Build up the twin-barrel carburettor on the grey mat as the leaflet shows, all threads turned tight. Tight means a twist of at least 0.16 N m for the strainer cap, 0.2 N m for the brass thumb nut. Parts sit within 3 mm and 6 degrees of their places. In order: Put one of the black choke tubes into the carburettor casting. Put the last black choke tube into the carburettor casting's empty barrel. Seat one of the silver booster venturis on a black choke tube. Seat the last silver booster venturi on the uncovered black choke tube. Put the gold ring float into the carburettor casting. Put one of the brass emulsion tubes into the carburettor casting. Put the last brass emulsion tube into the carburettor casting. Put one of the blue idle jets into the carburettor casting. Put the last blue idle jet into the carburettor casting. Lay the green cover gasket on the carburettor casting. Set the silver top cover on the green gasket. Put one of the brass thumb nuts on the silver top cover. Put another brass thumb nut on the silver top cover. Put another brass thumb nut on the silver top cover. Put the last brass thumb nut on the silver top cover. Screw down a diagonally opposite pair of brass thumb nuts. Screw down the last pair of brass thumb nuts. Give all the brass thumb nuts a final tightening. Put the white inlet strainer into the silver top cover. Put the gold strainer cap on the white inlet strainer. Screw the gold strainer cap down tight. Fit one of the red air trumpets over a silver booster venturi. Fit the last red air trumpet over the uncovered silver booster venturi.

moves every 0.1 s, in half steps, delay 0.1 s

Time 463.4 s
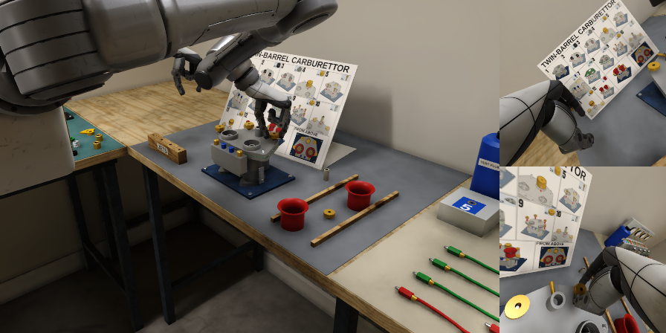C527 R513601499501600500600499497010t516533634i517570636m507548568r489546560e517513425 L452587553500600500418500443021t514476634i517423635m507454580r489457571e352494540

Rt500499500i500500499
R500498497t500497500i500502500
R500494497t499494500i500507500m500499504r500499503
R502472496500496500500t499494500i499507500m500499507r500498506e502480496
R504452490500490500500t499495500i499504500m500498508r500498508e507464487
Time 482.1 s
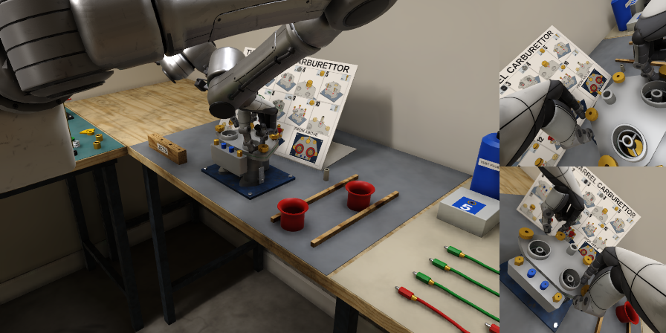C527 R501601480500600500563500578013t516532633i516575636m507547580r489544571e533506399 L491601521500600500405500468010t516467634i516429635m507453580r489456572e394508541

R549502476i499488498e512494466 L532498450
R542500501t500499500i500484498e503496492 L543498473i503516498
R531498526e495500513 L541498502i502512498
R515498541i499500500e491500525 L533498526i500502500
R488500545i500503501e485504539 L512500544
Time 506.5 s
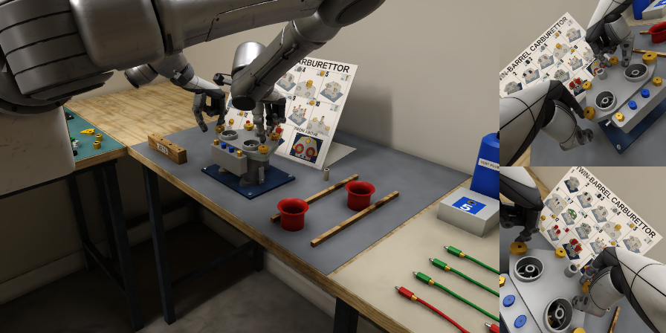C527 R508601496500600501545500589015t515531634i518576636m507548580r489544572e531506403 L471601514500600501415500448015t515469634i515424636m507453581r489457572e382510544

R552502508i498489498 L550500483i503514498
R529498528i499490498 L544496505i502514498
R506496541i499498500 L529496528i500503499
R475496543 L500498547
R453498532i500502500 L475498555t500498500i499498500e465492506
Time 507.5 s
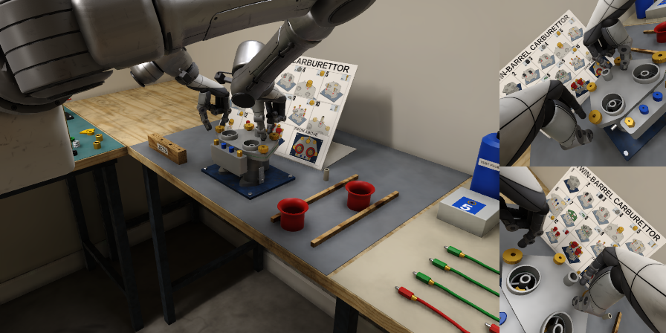C527 R508602500500600500546500589012t515531634i516572635m507548580r489544572e529506407 L472602518500600500414500449011t515468634i517428636m507453581r489457572e381510544

R543498464e516496465 L520498448
R557502490t500499500i499495499e506496486 L539498463i501506499
R551502510i499487498 L548500484i502515498
R526496528i500489498 L542496507i502514497
R506496541i499498500 L529496528i501503499
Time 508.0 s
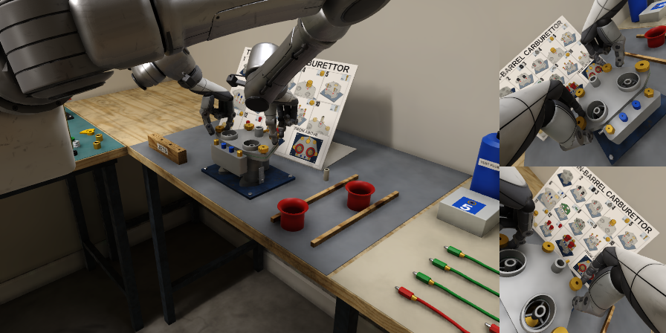C527 R517602496500600500546500589014t515530634i517572635m507548580r489544572e532505401 L478602510500600500414500449014t515470634i516427636m507453580r489457572e390511542

R476498542i499501500 L502498545i500498500
R453498532 L475500555i499497501e465492506
R446498510t501507499i500501500 L459500544t502490499
R459498489t502512498 L460500513t503485499
R481500483t501508499 L473500495t501494499
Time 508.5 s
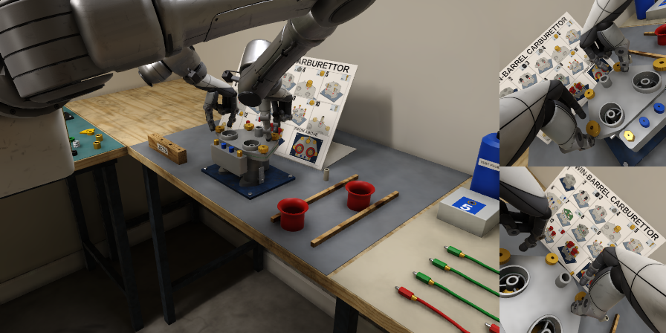C527 R511601503500600500546500589018t514525635i516571635m507548580r489544572e528506408 L477601518500600500414500449017t514474635i516429635m507453581r489457572e385509543

Rt500501500e500498500 Lt500499500
Ri500501500 Lt500502500
hold
R499498499t500499500
hold
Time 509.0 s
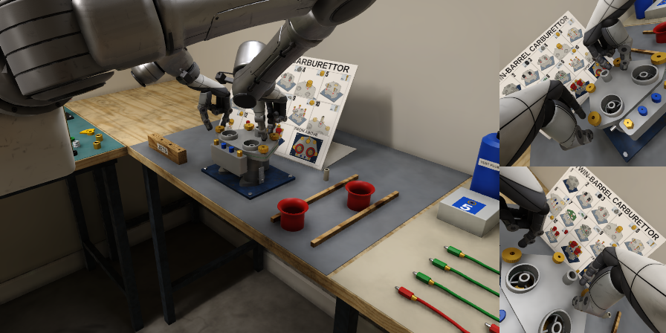C527 R509601501500600500546500589013t515531634i516571635m507548580r489544572e529506408 L474601518500600500414500449012t515469634i516429635m507453581r489457572e382510544

L499498499
R497496497 L497498497
L497498497
hold
hold
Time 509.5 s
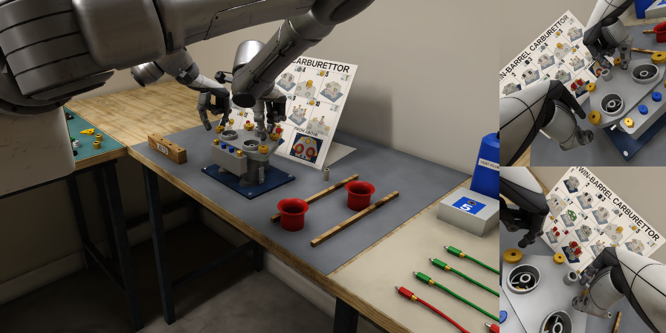C527 R508601501500600500546500589014t515530634i516572635m507548580r489544572e529506408 L473602518500600500414500449013t515470634i516429635m507453581r489457572e381510544

R495500477 L485498484
R495500460 L475498468
R518498458 L494498453
R543498467 L522498448e551508493
R555502489 L542498460e555502491
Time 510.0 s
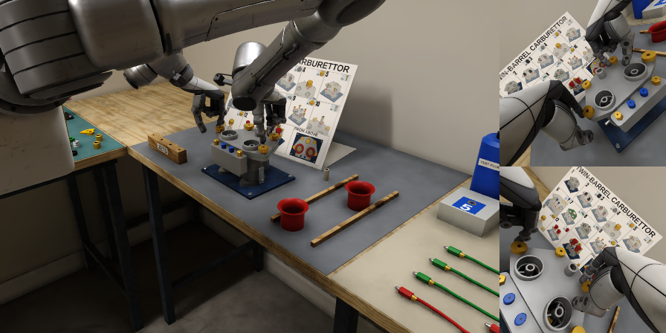C527 R508601496500600500545500590016t515530634i519576636m507548580r489544572e531506403 L470602514500600501415500448016t515470634i515423636m507453581r489457572e381511544

R556502507i497491499 L551498479i502512499e548498490
R531498523i499490499 L545498504i502514498
R506494538i500497500e479498542 L529496528i501505499
R472496543i500501500e475502549 L498498547i500499500
R451500533e479506539 L473498556
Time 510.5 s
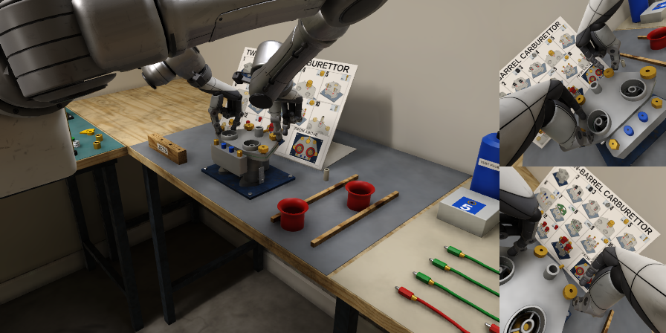C527 R518601500500600500546500589015t515528634i516570635m507548580r489544572e530505404 L482602512499600500414499450017t514475635i517431635m507453580r489457572e391511542

R446500510e490508521 L460500544t502490499
R461500485t502512499e501504499 L459500509t502486498
R477500461 L461500479t501495499
R491498450t500501500 L470498463t500500501
R519496454 L496496449t500502501
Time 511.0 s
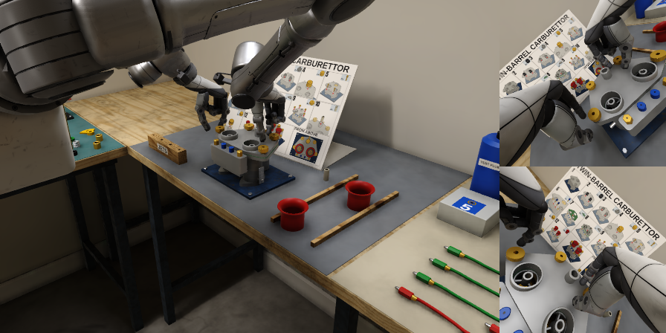C527 R507602499500600500546500589012t515531634i516572635m507548580r489544572e529505407 L471602517500600500414500449011t516468634i517429635m507453581r489457572e381510544

R543498467500500500500 L520498448
R555502491t500499500i499496499 L539500463e557500490
R555502508i498490498 L549500481i502513499e548494490
R531498523i499490498 L540496501i502514498e523498495
R508496540i499497500e479500542 L521496522e504502499
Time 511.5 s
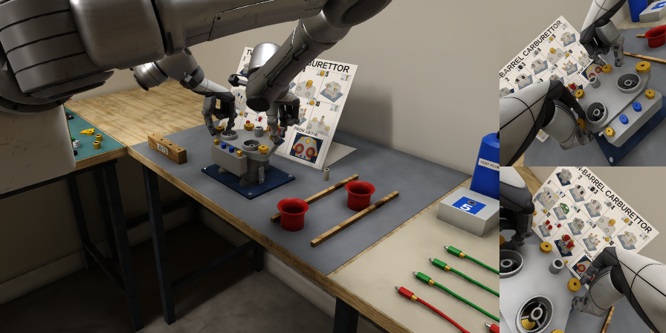C527 R517602497500600500546500589014t515530634i517572635m507548580r489544572e532506401 L478602510499600500414500449013t515470635i516428636m507453580r489457572e390511542

R474496545i500501500e476500545 L493498542i500501500e480498505
R451498533e479506539 L473500553i499498500e465494506
R445498509t501508499i500501500e490510521 L465500542t501493499i499497501
R461498485t503514498e501504499 L466500511t502491498i500498500
R478500466e507502487 L471500484t500498499
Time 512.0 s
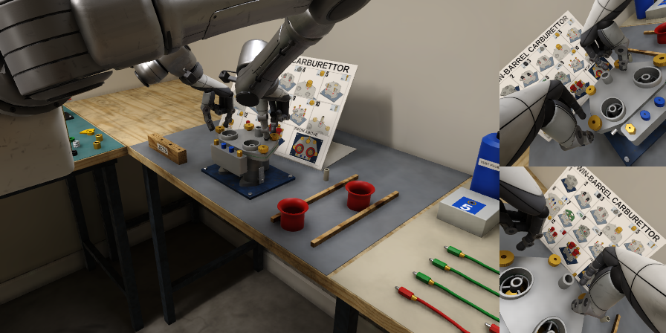C527 R510601503500600500546500589016t515528635i516571635m507548580r489544572e528505409 L474602519500600500414500449014t515471635i516429635m507453580r489457572e384510543

R495498457t500501500 L481498468
R524498461 L501496455
R545500468t500498500 L524498450
R550502486t500499500 L536498463
R538502502i499491499 L536500482i502510499
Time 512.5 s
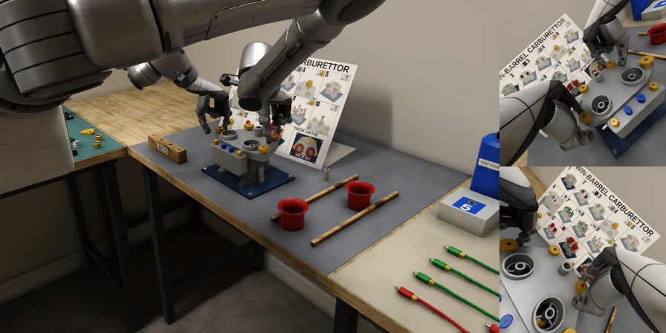C527 R511601496500600500545499589017t515530634i517579636m507548580r489544572e532505402 L473602513500600500414500448017t515470634i515420636m507453581r489457572e385512543

R519498520i500494499e490498521 L528498506i501509499
R501496533i500499500e484498532 L518498524i500502500
R474496533e481502538 L496498540e486492503
R453498529i500501500e481506538 L476498550i499498500e465490506
R450498512e487506524 L467498537t501492499e460496508
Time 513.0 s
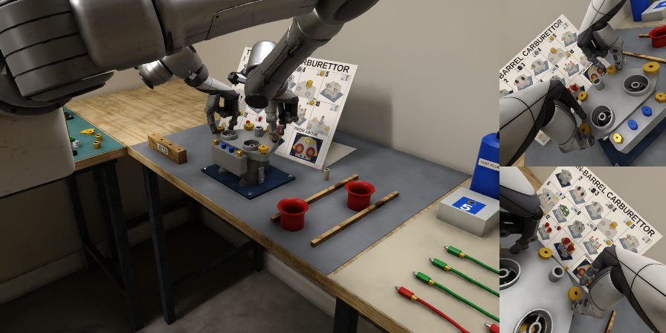C527 R514602501500600500546500589020t514523635i516571635m507548580r489544572e529505406 L479602515499600500414499449020t514478635i517429635m507453580r489457572e389511542

R466500491t502509499 L466500511t502491499i500499500e473498504
R481500471t501503500 L469500485t500498500
R497496462 L479496470
R524498461t500499500 L501498455
R545500468 L524498450t500501500
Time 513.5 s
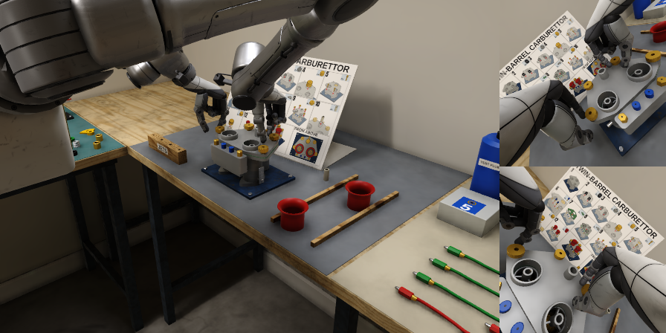C527 R508602498500600500546500589013t515530634i516571635m507548580r489544572e530505406 L471602516500600500414500449012t515469634i517429635m507453581r489457572e381511544

R550502486 L535498464
R537500504i499491499e496498507 L536500482i502511499
R519496520i500494499e488496522 L530498505i501509499
R501496533i500499500e485502531 L518498524i500505499
R474498533e482506536 L495498541i500501500
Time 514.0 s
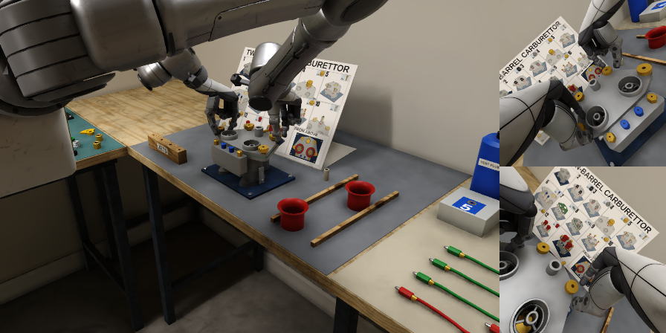C527 R517602498500600500546500589013t515530634i516570635m507547580r489544572e531505403 L480602511499600500414500449013t515471634i517430635m507453580r489457572e390512542

R453500529e479506539 L475498549i500498500
R450498512i500501500 L467498537t501492499
R465498492t502509499 L466500511t501491499i499498500e473496504
R482500470t501504500 L469500485t500497500e487496501
R498498460t500501500 L479496470t500500501e497502500
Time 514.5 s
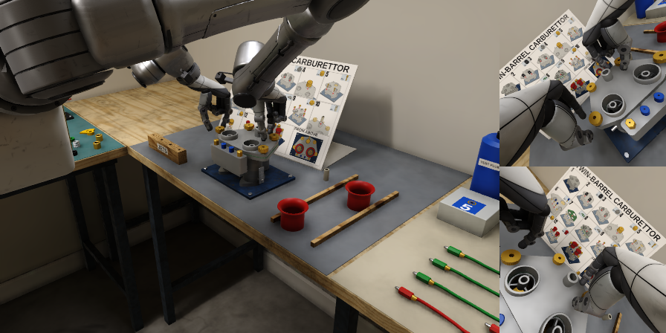C527 R508602502500600500546500589014t515529634i516572635m507548580r489544572e528505409 L474602519500600500414500449013t515470634i517429635m507453581r489457572e382511544

R524498461t500499500 L501496455t500501500e524508496
R543498470 L522498448t500501500
R551500487i499496499 L536498463
R542502501i499492499 L540500478i502510499
R521498516i500494499 L532498502i502510499
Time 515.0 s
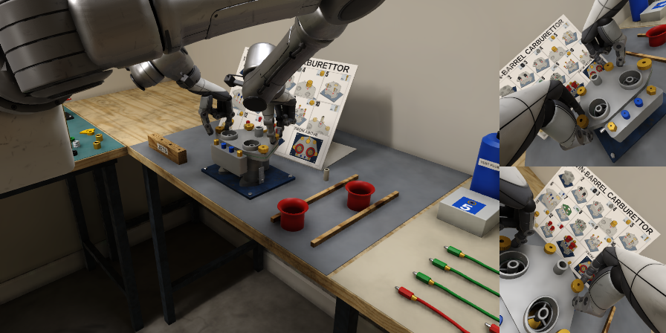C527 R515602496500600500546500589014t515530634i517573636m507548580r489544572e532505402 L476602511500600500414500449015t515470634i515425636m507453580r489457572e387512543

R501496530i500499500 L518498522
R472496535e481502538 L493498542i499500500
R451498530e478502541 L473498550i499498500
R450498512 L465498542t501493499
R465498492t501508499 L464500512t502491498
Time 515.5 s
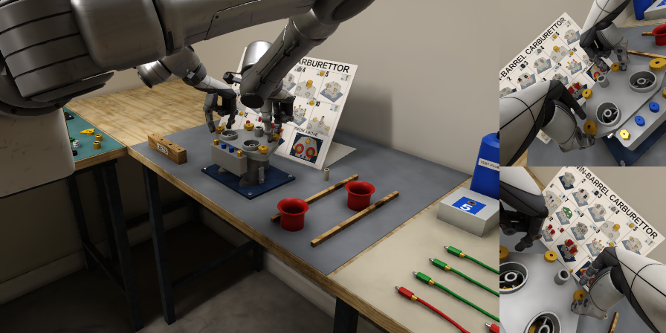C527 R511602502500600500546500589018t514525635i517571635m507548580r489544572e528505408 L477602518500600500414500449017t514474635i516430635m507453581r489457572e386511543

R482500473 L469500485t501497499i500499500e487496501
R497498462t500501500 L479496470t500501500
R522498459 L504496455
R543500467t500499500 L522500448
R553502486e509496480 L533500463
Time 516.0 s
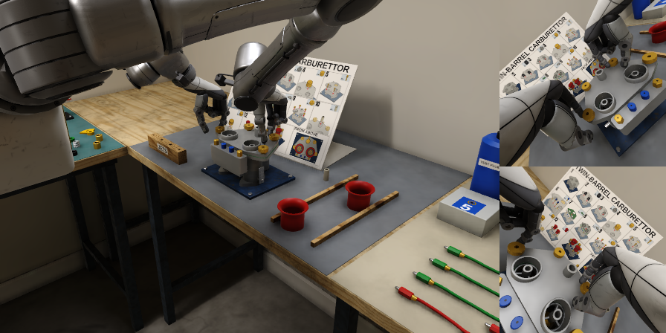C527 R508601497500600501545499589015t515530634i518574636m507548580r489544572e531505404 L472602514500600501414500449015t515470634i515425636m507453581r489457572e382511544

R541502500500494500500i499491498e500494497 L536498480500494500500i502510499
R518496505500456500500i499493499e499488499 L523498492500456500500i502510499
R501496504500424500500i499499500e497478497 L506498500500424500500
R491496508500442500500 L497498508501442501500i499500500
R484496515500478500500 L494498514501476501500t500499500i499498500
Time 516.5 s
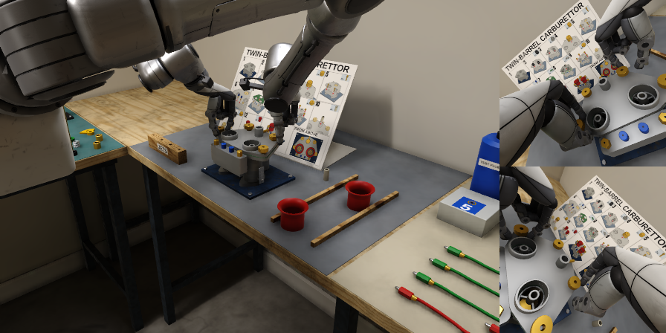C527 R517602496500600500512500599013t515530634i516570635m507548580r489544572e532502400 L478602510500600500437500422013t515471634i517431635m507453580r489457572e396514541

R477498514i500501500 L488498517
R477498505 L487498512
R486498500 L493498504i500499500
L497498497
R500498497
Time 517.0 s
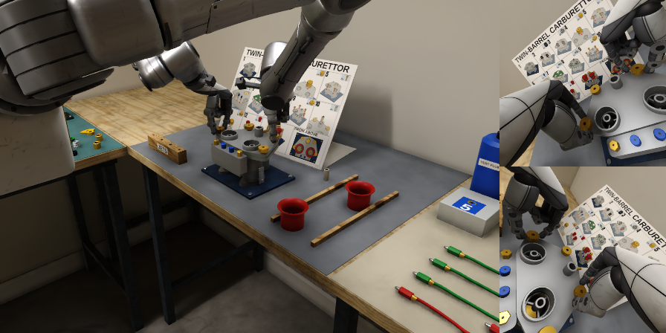C527 R512602499500600500508500600014t515529634i516571635m507548580r489544572e530501403 L476602514500600500441500419013t515470634i516429635m507453581r489457572e396514541

hold
L500498497
L510498490
L519498482500508500500e521500493
L510498482500546500500e486488503
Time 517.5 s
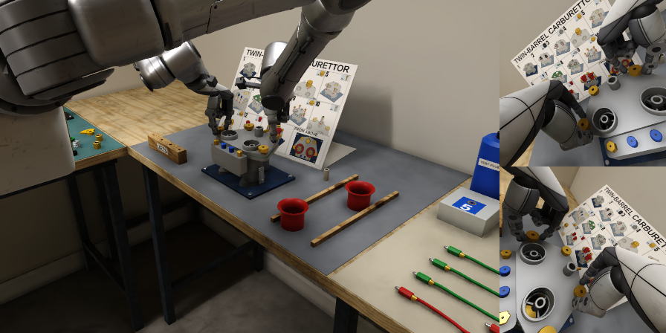C527 R512602499500600500508500600014t515529634i516571635m507548580r489544572e530501403 L478602512500600500441500420013t515470634i516429635m507453581r489457572e397515541

L497498486500578500500e445484514
L489496494500560497500e452488510
L493498501e477500505
L508498509
L517500520
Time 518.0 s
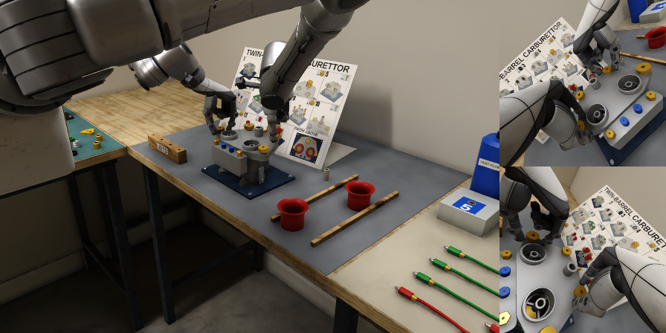C527 R512601499500600500508500600014t515529634i516571635m507548580r489544572e530501403 L478602511500600500414500449013t515470634i517429635m507453581r489457572e390512542

L499500537
L476498548
L465498536t502491499
L464498509500500500500t502491499
L469498485t501498499e487494501
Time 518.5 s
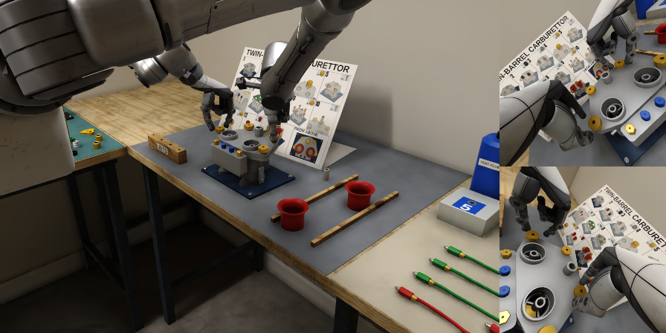C527 R512602499500600500508500600014t515529634i516571635m507548580r489544572e530501403 L475602519500600500414500449014t515471634i516429635m507453581r489457572e383511543

L478498471t500501500
L501498458
Rt500501500 L522498451
L535498461
L536500482i502510499
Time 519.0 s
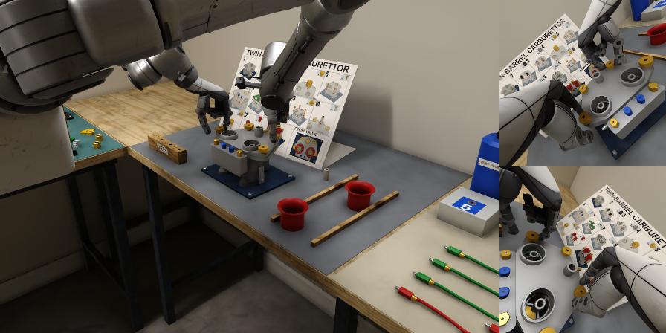C527 R512602500500600500508500600015t515528634i516571635m507548580r489544572e530501403 L474602511500600500414500449018t515471634i515420636m507453581r489457572e385512543

L528498506i501509499
L519498523
L498498538i499500500e486490503
L476498548i500498500e464486506
L467498537t502492499
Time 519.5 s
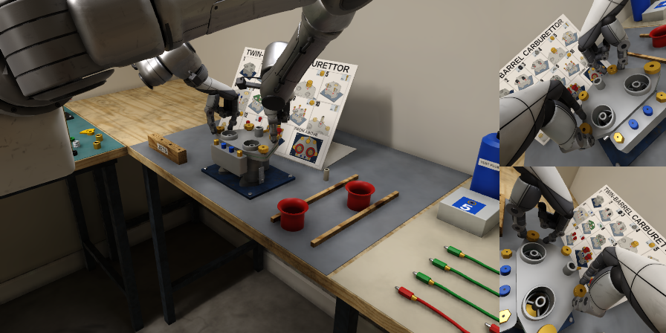C527 R513602499500600500508500600014t515529634i516571635m507548580r489544572e530501403 L478602515500600500414500449020t514478635i516430635m507453580r489457572e388512543

L466500508t502491499
L469500485t500498500
L478496471
L501496458
L522500451t500501500
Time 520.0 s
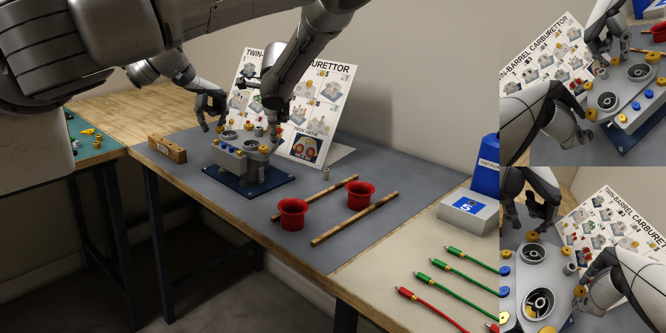C527 R512602499500600500508500600014t515529634i516571635m507548580r489544572e530501403 L471602515500600500414500449013t515470634i516428635m507453581r489457572e380511544

L535500461i501503500
L536498482i502510499e540500492
L528498506i501508499e527490494
L519498523e513492496
L498498538i499500500
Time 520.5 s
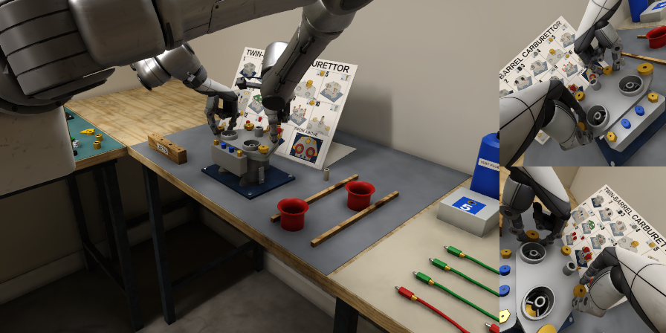C527 R513602499500600500508500600014t515529634i516571635m507548580r489544572e530501403 L479602511500600500414500449013t515470634i517429635m507453580r489457572e390512542

L476498550i499498500
L467498537t502492499
L467500509500492500500t502491499i500499500
L479500495500456500500t500498500
L495498491500424500500e560520490
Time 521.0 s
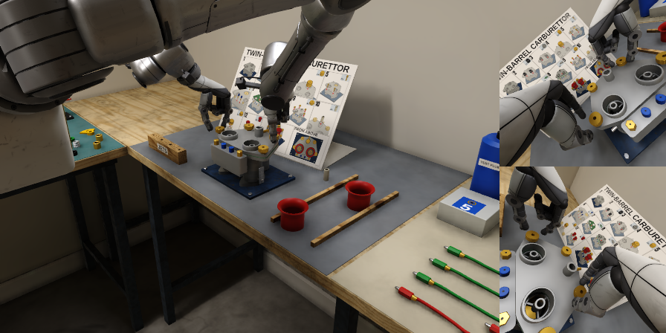C527 R512602499500600500508500600015t515529634i516571635m507548580r489544572e530501403 L473602519500600500418500443012t515469634i516429635m507453581r489457572e382511544

L503498480501440501500t500502500e568510487
L508496473
L512498475
L515498481
L512498489
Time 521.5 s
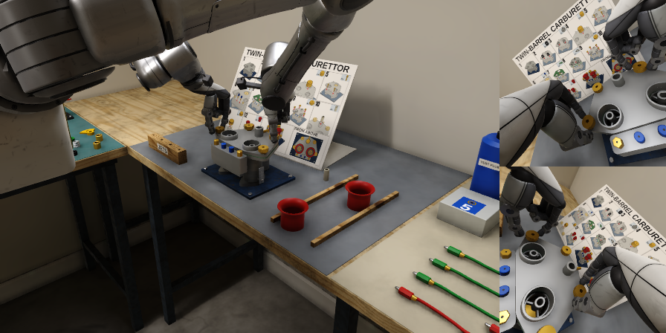C527 R513602499500600500508500600014t515529634i516571635m507548580r489544572e530501403 L475602514500600500441500419013t515471634i516429635m507453581r489457572e393514542

hold
L500498497
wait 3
Rt500504500i500497500 L499498499t501497500i500503500
Rt501505500i501495500 Lt501495500i500504500
Rt500501500 Li500504500
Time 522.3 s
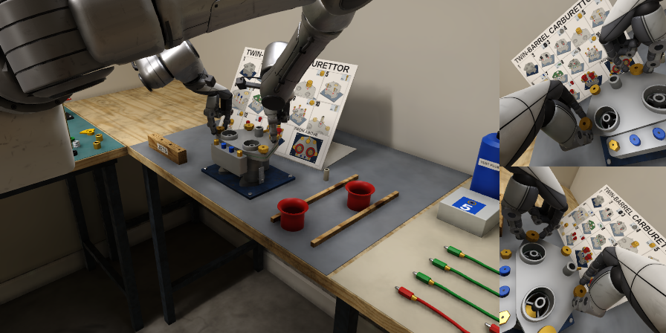C527 R512602499500600500508500600013t515530634i516571635m507548580r489544572e530501403 L476602514500600500441500419013t515470634i516429635m507453581r489457572e396514541

Rt500499500i500497500 Lt500499500i500501500
Rt502518495i502484495m500499499r500500498 Lt502483495i503517495m500500498r500500498
Rt504536486i505468486m500500496r500500497 Lt504466486i506533485m500500496r500500497
Rt507547476i509458475r500500497 Lt506456477i509542476r500500497
R500498497500504500500t506546477m500500496r500500497 L500498497500504500500t506456477i508541476m500500497r500500497
R500496497500522500500t506546476i507459475m500500497r500500497 L500496497500522500500t506456477i509542476m500500497r500500497
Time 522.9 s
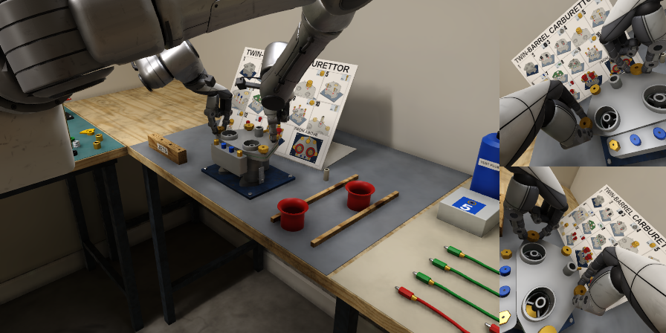C527 R512602499500600500508500600008t516533634i518566635m507547577r489544569e530501403 L476602514500600500441500419007t516466634i517433635m507453577r489457569e395514541

R501496499501542499500t506546476i508459476m500500497r500500497 L499496499500542500500t506456477i509542476m500500497r500500497
R501498499501552499500t506545476m500500497r500500497 L499496499501552499500t506457477m500500497r500500497e460490508
R500496497500554500500t507545476m500500497r500501497e491514520 L500496500501554499500t505457477m500500497r500499497
R500498497500554500500t506545476m500500497r500501497 L500496500499554499500t505458478i509543475m500500497r500499497
R503498497500554500500t506544477i508458475m500500497r500501497e484506532 L501496499497554500500t505458478m500500497r500499497
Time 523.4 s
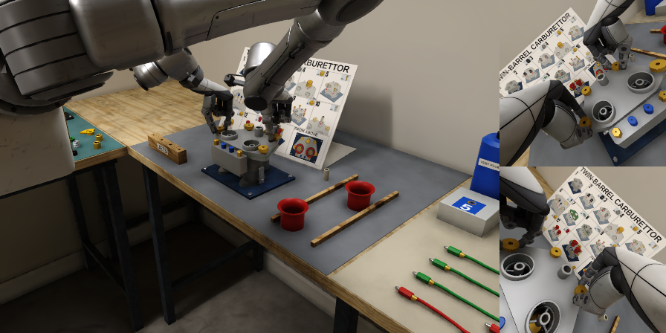C527 R512602499500600500542500591007t516534634i518566635m507548572r489544564e530505405 L476602513500600501416500445006t516465633i516432635m507452573r489456564e387512543

R502496496500554500500t506545477m500500497 L501496499500554500500t505458478m500500497r500499498
R507498493500552497500t506542478m500501498r500501498 L501496499500552500500t505458478m500499497r500499498
R510498490500532497500t505540479 L501496499500534500500t505459479i510545475r500498499
R519500485497512497500t503531482i506468480r500501499 Lt505460479i510546474
R517500483t503531482 Lt504461480
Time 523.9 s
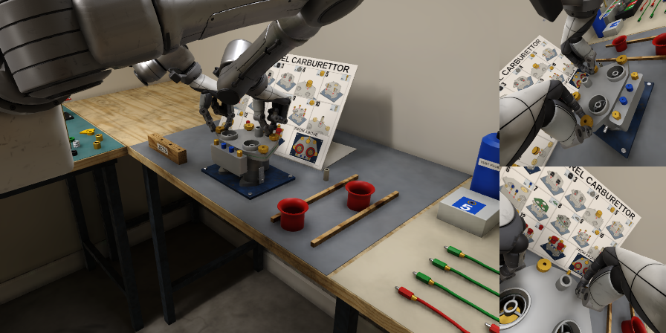C527 R510601501500600501576500565000t518548630i519555631m507548568r489546560e526507412 L475602514500600500401500485005t516463633i516431635m507452568r489454560e381508543

R517500483499502499500t498491504i497510504m499499512r500497511 Lt503467485i508540480m500500499r500500499
Rt498491504i498507503 Lt503469486i508539481
Rt498490503i498511503m500500507r500499506 Lt502474489i506532486
Rt498489502i497516503m500500503r500500503 Lt501490497i502511497m500500501r500500501
Rt498489500i496523503 L503498492500502500500t500499500i500499500m500500501e503492500
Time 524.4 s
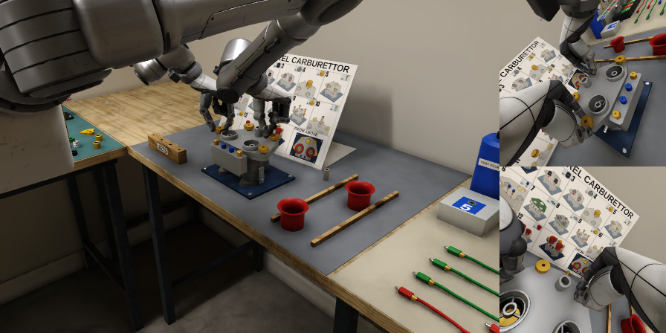C527 R510601501499600501577500564000t517539634i520555633m507547579r489543570e526507412 L476602514500600500401500486006t516464633i516432635m507451567r489453559e381508543

Rt498489500i495529503 Lt500499500i500499500e503492500
Ri495533502 Lt500499499i500499500
R514504489i494526500 Lt500499499
Ri499500500 Lt500499499i500497500
Ri502490501 Lt500503499i500493500m500501503r500501503
